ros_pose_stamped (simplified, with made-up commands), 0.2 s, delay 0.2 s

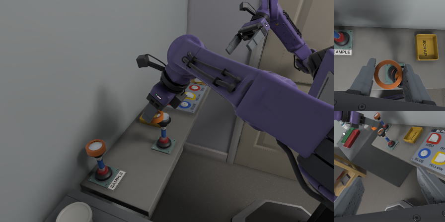R 354 -287 235, 47 73 -49, 61 -67 -43, 94. L 587 58 159, 47 -15 -87, -32 -95 0, 48. Base. Camera 436 521 518, 19 -78 -59, -97 -23 -1
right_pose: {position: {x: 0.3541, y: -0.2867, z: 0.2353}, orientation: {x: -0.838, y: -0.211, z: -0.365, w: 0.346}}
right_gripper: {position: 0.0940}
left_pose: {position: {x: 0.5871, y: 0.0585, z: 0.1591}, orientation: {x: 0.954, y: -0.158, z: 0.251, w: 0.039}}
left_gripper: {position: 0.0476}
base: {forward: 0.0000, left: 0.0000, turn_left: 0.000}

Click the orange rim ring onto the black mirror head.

right_pose: {position: {x: 0.3540, y: -0.2866, z: 0.2353}, orientation: {x: -0.838, y: -0.211, z: -0.365, w: 0.346}}
left_pose: {position: {x: 0.5728, y: 0.0258, z: 0.1551}, orientation: {x: 0.952, y: -0.173, z: 0.249, w: 0.047}}
left_gripper: {position: 0.0377}
base: {forward: -0.0001, left: 0.0000, turn_left: 0.000}
